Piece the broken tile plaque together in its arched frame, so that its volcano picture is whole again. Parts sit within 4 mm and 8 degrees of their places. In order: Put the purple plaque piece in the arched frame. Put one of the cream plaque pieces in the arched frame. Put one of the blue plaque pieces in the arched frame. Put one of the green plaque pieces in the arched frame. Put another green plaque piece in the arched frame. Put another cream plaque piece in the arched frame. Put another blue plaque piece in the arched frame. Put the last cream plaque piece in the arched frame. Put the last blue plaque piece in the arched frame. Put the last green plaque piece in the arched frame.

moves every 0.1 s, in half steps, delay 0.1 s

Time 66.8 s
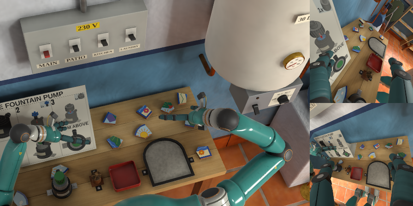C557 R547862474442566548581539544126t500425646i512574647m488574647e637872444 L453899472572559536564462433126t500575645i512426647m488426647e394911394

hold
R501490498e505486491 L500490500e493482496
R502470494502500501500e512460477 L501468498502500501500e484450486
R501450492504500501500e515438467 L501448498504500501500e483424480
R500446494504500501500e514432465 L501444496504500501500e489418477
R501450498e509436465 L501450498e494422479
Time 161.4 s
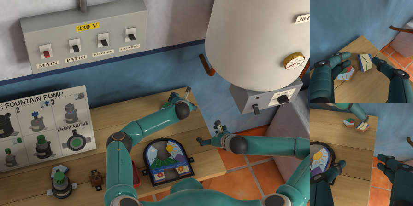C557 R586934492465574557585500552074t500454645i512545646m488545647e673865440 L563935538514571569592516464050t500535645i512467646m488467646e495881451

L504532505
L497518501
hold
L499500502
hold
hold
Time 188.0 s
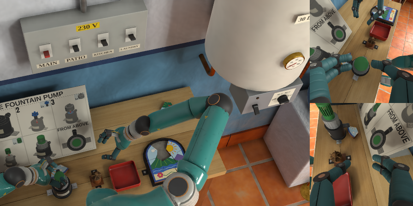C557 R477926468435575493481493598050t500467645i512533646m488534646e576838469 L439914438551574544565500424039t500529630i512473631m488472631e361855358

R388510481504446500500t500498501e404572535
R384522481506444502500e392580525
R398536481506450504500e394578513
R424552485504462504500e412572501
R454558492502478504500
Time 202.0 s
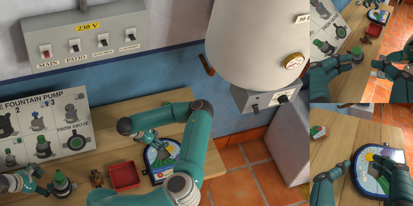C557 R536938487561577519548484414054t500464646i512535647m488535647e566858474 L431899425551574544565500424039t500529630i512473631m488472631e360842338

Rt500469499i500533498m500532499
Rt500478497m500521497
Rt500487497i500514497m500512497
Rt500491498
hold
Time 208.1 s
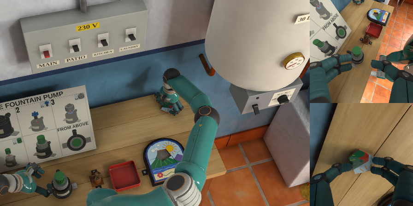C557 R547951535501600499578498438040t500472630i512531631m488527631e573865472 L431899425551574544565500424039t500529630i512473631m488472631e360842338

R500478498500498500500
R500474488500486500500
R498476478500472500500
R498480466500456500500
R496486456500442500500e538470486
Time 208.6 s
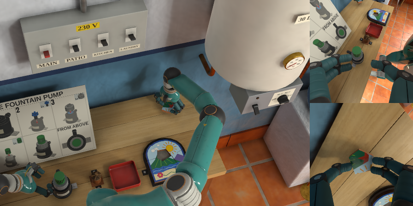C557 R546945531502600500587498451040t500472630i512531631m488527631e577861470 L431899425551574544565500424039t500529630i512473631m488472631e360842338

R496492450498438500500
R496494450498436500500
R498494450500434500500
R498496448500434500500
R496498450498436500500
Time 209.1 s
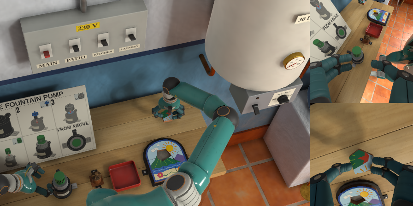C557 R545943517502600501599498510040t500472630i512531631m488527631e587854466 L431899425551574544565500424039t500529630i512473631m488472631e360842338

R496500450498436500500
R496500450498436500500
R496500450498436500500
R496500450500434500500
R496502450500434500500
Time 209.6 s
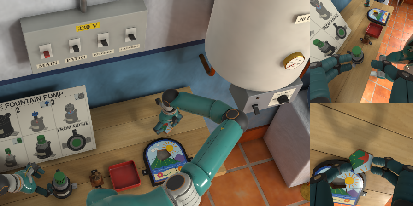C557 R544942503501600501575498567040t500472630i512531631m488527631e594851461 L431899425551574544565500424039t500529630i512473631m488472631e360842338

R498502450498436500500
R497500448498436500500
R496500448498434500500e512484488
R496502450498436500500
R496502450500436500500
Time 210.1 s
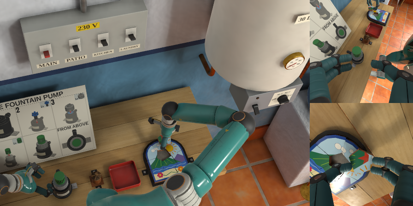C557 R543942489500600501521499598040t500472630i512531631m488527631e599848457 L431899425551574544565500424039t500529630i512473631m488472631e360842338

R496504450500436498500
R496504456498442498500
R498504464498454500500
R500506474498468500500
R500508486500482500500
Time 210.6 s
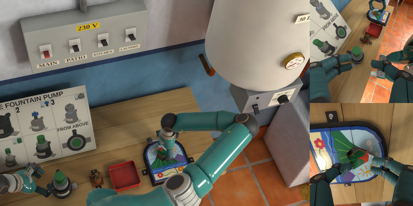C557 R542943477500600501469499595040t500472630i512531631m488527631e601846454 L431899425551574544565500424039t500529630i512473631m488472631e360842338

hold
hold
hold
R500500500500500500500
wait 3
R498500498500498502500
R498502496498498504500
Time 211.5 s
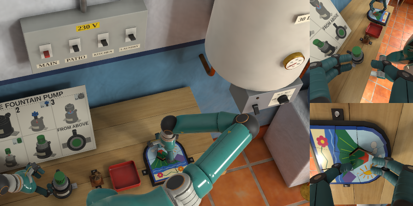C557 R542944476499600501464498593040t500472630i512531631m488527631e602847454 L431899425551574544565500424039t500529630i512473631m488472631e360842338

R500502498498498504500
R500504498
R500504498
R500506500
R500508502
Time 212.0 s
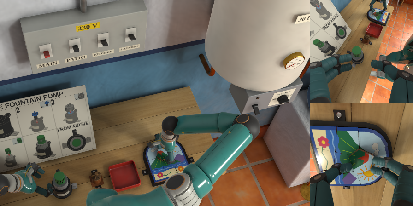C557 R541945475497600501462498593040t500472630i512531631m488527631e602847453 L431899425551574544565500424039t500529630i512473631m488472631e360842338

R500510500
R500510500
R500508500
R500506500
hold
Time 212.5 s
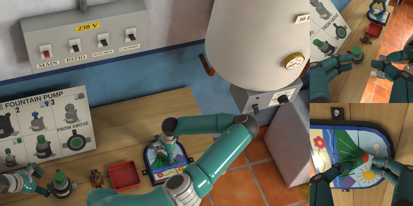C557 R541948475497600501462498593040t500472630i512531631m488527631e602848454 L431899425551574544565500424039t500529630i512473631m488472631e360842338

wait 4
Rt500507498i500493498m500496499
Rt500499500i500499500m500499500
R500498500t500498500i500502500m500502500
R500496500
R500486500t500497500m500503500
R500472502i500499500
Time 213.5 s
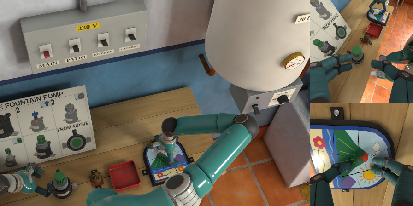C557 R541948475497600500462498593042t500470630i512532631m488528631e602848454 L431899425551574544565500424039t500529630i512473631m488472631e360842338

R502456512498508506500
R504448526494518512500t500500499
R506456542494528518500i500499499
R509470552494536522500
R509480556494540524500
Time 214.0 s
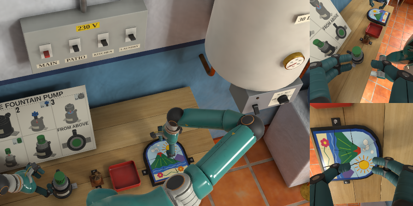C557 R542937481489599499475498597044t500469630i512531631m488530631e605842450 L431899425551574544565500424039t500529630i512473631m488472631e360842338

R509488558496540526500
R511494558500540526500
R511496558502540526500
R509498558504542526500
R509500558506542524500
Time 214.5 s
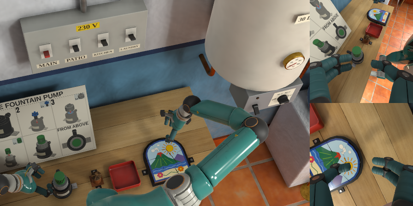C557 R544933497466594505513500599044t500469629i512530630m488530631e607841447 L431899425551574544565500424039t500529630i512473631m488472631e360842338

R509502558508540524500
R509502558510540524500
R509502556512540522500
R507502554512540520500
R506502548512536518500e496506506
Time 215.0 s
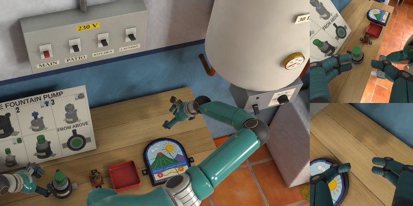C557 R546933514452583528551500586044t500469629i512530630m488530631e608843446 L431899425551574544565500424039t500529630i512473631m488472631e360842338

R506504540512530516500e494504508
R502504528508520510500
R500508514504512504500
R500504506
hold
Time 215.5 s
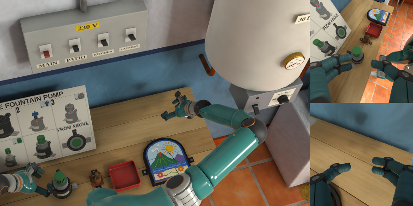C557 R547934524452575546570501571044t500469629i512530630m488530631e607844448 L431899425551574544565500424039t500529630i512473631m488472631e360842338

hold
hold
hold
hold
hold
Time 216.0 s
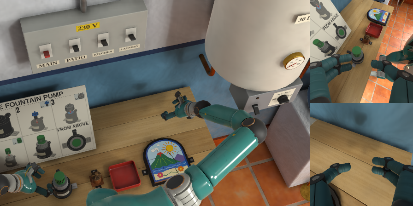C557 R547934524452575547570501571044t500469629i512530630m488530631e607844448 L431899425551574544565500424039t500529630i512473631m488472631e360842338

hold
hold
hold
hold
hold
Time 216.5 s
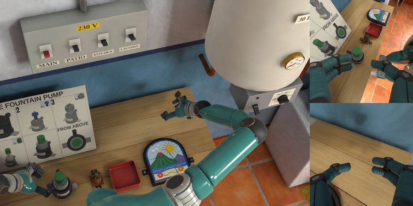C557 R547934524452575546570501571044t500469629i512530630m488530631e607844448 L431899425551574544565500424039t500529630i512473631m488472631e360842338

done
